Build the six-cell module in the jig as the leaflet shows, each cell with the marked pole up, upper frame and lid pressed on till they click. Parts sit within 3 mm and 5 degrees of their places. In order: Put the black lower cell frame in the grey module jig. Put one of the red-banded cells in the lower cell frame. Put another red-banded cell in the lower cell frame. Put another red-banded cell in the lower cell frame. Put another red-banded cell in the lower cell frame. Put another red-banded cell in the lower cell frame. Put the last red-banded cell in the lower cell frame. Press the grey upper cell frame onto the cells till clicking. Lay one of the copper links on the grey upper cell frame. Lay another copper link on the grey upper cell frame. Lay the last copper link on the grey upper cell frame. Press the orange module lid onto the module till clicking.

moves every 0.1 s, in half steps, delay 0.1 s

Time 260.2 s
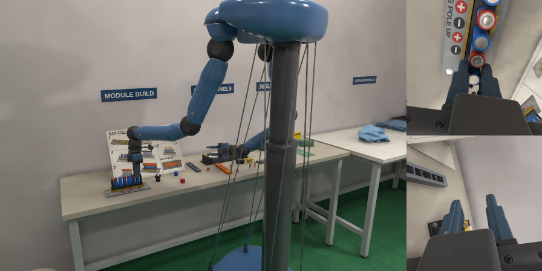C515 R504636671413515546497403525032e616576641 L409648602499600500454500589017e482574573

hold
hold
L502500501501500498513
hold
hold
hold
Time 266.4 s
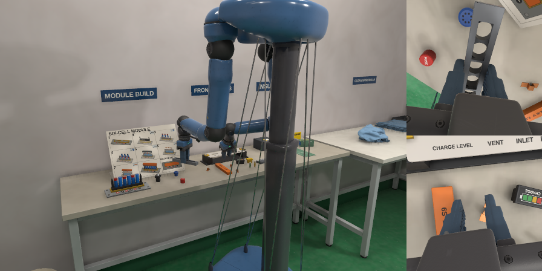C515 R534649677497590543589483542029e612577638 L467642636500600500546499589028e510581568

R529508496446560509500 L387488436499458502500
R519506496461544508500 L388488437499458502500
R511504498475528505500 L390490438499458502500
R506502499489514502500 L390490438500458500500
R503500499497504501500 L392490439500460500500
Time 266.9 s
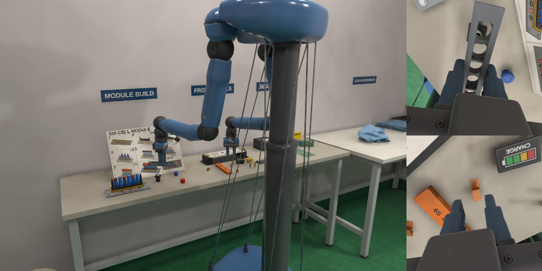C515 R540651676500600501600500499029e604578629 L438639619500600500507500600028e501579571

L394490438499460502500
L396490439499460502500
L400490444499462502500
L408494450499466502500
L429502459500472500500
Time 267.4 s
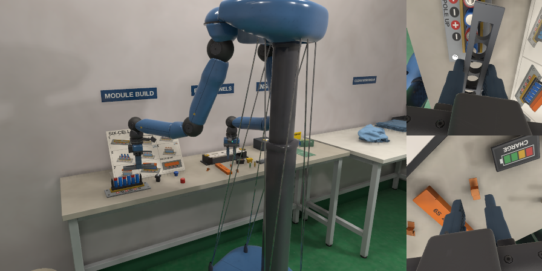C515 R541651676500600500600500497029e604578628 L412637604500600500473500596028e483574573

L448510470500480500500
L471520483499490502500
L487524494499496502500
L498520499
L500512500
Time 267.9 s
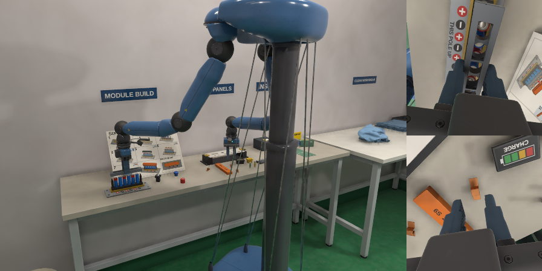C515 R540651676500600500600500497029e604578628 L397640596500600500455500589028e472569573

hold
hold
L500500500
L500502500
L500506500501498498500
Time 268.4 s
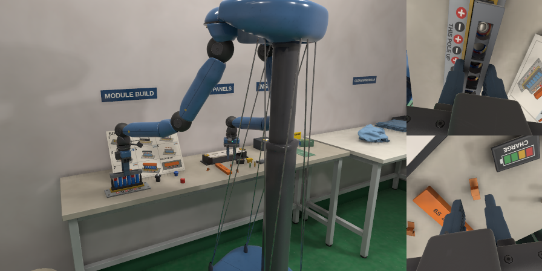C515 R541651676500600500600500497029e604578628 L397643595500600500455500589028e472569573

L501508498
L501510498
L500512500
L500512500
L500514500
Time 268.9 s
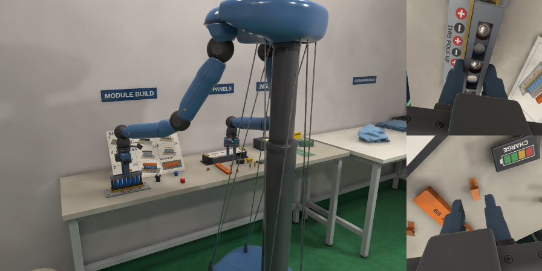C515 R541651676500600500600500497029e604578628 L397645595501600500454500589028e471568573

L500516500
L502520501
L502528501
L503532499
L501536498
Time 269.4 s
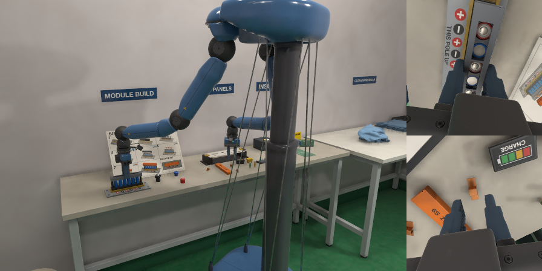C515 R541651676499600500600501497029e604578628 L396646595500600500455500589028e469567573

L503538499
hold
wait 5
L500536500
hold
hold
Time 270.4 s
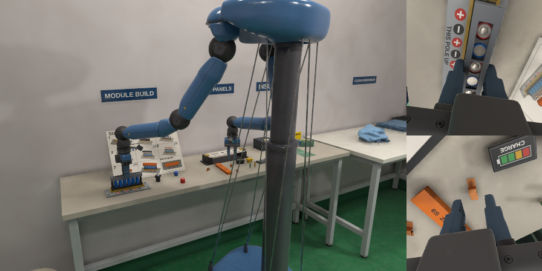C515 R542651676499600500600501497029e604578628 L396647595500600500455500589028e469567574

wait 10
R494516501
R494530501
R492542502 L502528501
R492546502 L502520501
R494536501 L502512501
